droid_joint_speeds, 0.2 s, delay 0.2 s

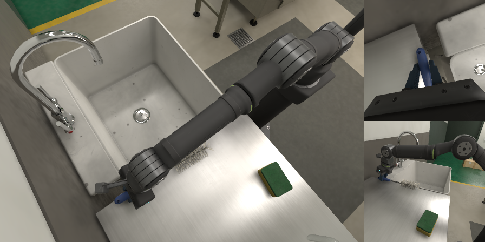R joints -2 69 28 -3 62 8, 877 20 916, 37 -3 -93, -9 -100 0, 27. Camera 804 109 1594, -27 -26 -93, -81 58 7

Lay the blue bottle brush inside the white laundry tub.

[0.02, -0.11, -0.05, 0.02, 0.14, -0.03, 1.00]
